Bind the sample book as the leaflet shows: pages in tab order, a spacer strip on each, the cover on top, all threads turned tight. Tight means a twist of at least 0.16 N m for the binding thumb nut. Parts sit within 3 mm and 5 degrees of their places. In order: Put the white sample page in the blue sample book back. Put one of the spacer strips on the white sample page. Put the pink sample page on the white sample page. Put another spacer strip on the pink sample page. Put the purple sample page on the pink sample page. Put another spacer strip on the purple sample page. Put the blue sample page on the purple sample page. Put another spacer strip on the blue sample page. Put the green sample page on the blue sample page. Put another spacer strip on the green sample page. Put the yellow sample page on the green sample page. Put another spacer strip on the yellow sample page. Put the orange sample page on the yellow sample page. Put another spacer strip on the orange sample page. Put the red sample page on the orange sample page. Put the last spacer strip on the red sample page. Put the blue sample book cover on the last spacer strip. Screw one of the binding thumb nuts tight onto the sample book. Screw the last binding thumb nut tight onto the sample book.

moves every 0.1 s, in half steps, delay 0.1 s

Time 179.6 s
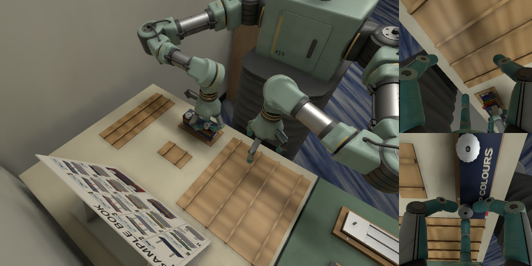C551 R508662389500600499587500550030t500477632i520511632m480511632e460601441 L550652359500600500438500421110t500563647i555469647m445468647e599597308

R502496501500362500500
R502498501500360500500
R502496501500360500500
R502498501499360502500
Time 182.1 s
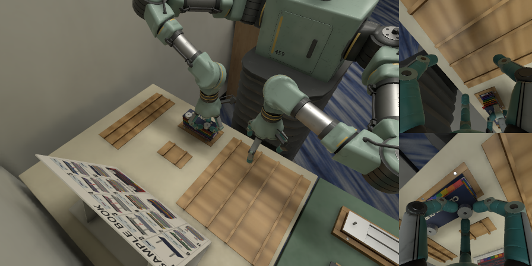C551 R508662389499600501477500403030t500477632i520511632m480511632e465565428 L550652359500600500438500421110t500563647i555469647m446468647e599597308

R503500503498546499500t500505500
R501498503498592499500t500499500i496498500m504498500
R502498501499624497500t500499499i499499499m501499499
R501498503501636498500t500502498i495497497m504496497
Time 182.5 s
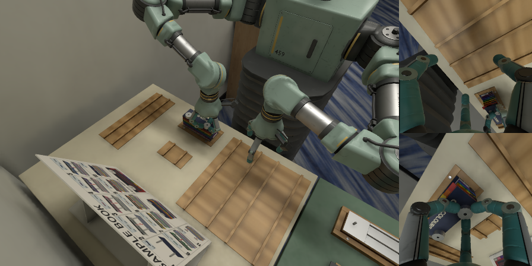C551 R508662389500600500447499415023t500480633i516509633m484511633e464567430 L551652359500600500438500421110t500563647i555469647m446468647e599597308

R501500503501638498500t500506496i492496494m508494494
R503498503500640500500t500507496i491495494m509494494
R504498501500640500500t500506497i492496495
R504498501500640500500
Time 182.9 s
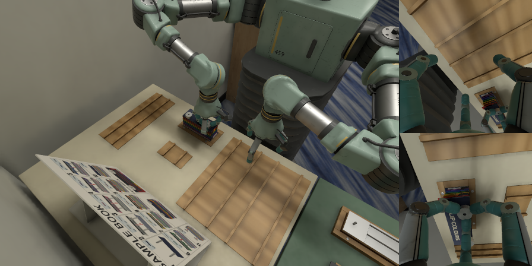C551 R508663389500600500402500481020t500481631i515508631m485511632e461575433 L550652359500600500438500421110t500563647i555469647m446468647e599597308

R504498501500640500500
R504498501500638500500
R504496501500638500500
R504498501500638500500
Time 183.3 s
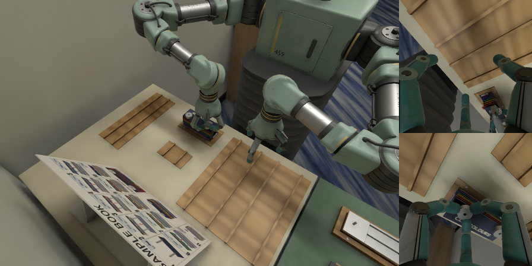C551 R508663389500600500420500560020t500481631i515508631m485511632e460582436 L550652359500600500438500421110t500563647i555469647m445468647e599597308

R504498501500640500500
R504498501500640500500
R502496501500640500500
R502496501500638500500
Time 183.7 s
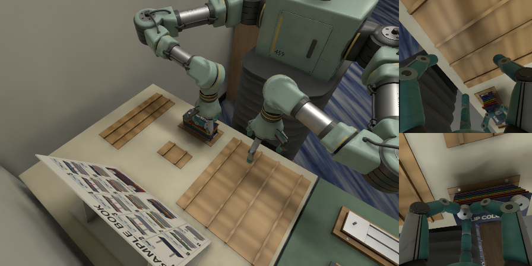C551 R508663389501600500492500600020t500481631i515508631m485511632e459590438 L550652359500600500438500421110t500563647i555469647m445468647e599597308

R502496501500638500500
R502496501500640500500
R502496501500640500500e507538503
R502496501500640500500
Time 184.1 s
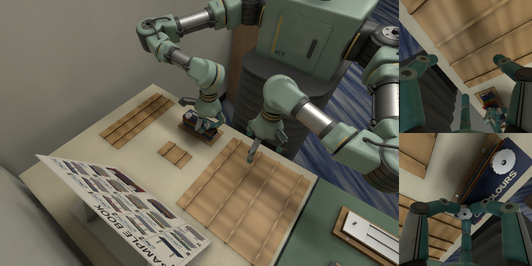C551 R508663389501600500568500573020t500481632i515508631m485511632e460598440 L550652359500600500438500421110t500563647i555469647m446468647e599597308

R502496501500638500500
R504498501500638500500
R504498501500638500500
R502498501500640500500
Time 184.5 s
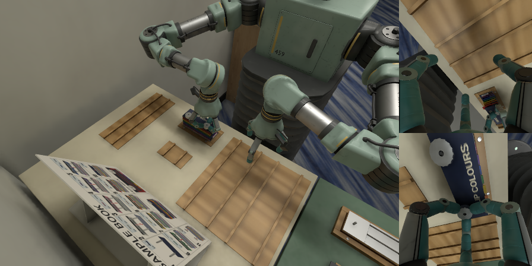C551 R508663389500600499600500498020t500481632i515508631m485511632e461606441 L550652359500600500438500421110t500563647i555469647m446468647e599597308

R502496501500640500500
R502496501501640498500
R502496501501638498500i492497496m508493495
R502496501500630500500t500504498i494498497m506495496
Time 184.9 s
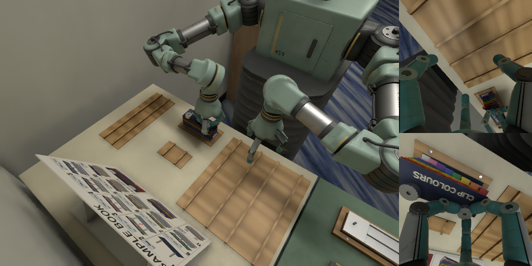C551 R508663389500600499566499424020t500481632i515508631m485511632e463614442 L550652359500600500438500421110t500563647i555469647m445468647e599597308

R501496503500592500500t500501499i498499499m502498499
R503496503500540500500t500499500i501500500m499500500
R501494503500468500500t500498500i502501500m498501500
R502496501499412502500t500497500i503501500m497501500
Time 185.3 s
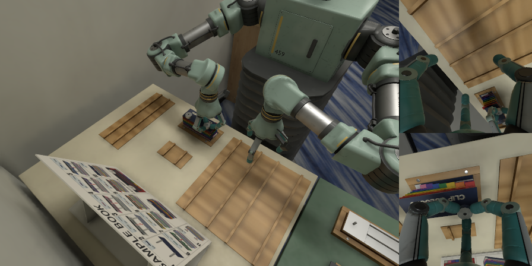C551 R508663389500600500523500403022t500480632i516509632m484511632e465620443 L551652359500600500438500421110t500563647i555469647m446468647e599597308

R502496501499376502500i502501499m498501499
R502498501500364500500
R502496501500362500500t500499500i502501500m499501500
R501496503500362500500m498500501
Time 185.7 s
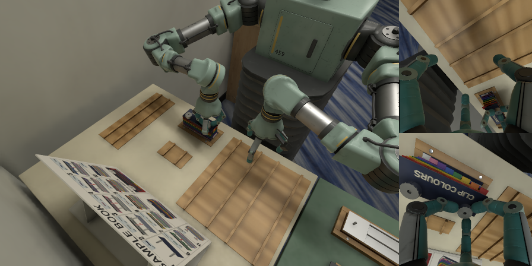C551 R508662389500600499581500441027t500478632i518510631m482512632e463613442 L550652359500600500438500421110t500563647i555469647m445468647e599597308

R501496503499362502500t500499501i502501501
R501498503499360502500i501501501
R502498501500360500500i501501501
R502498501500362500500
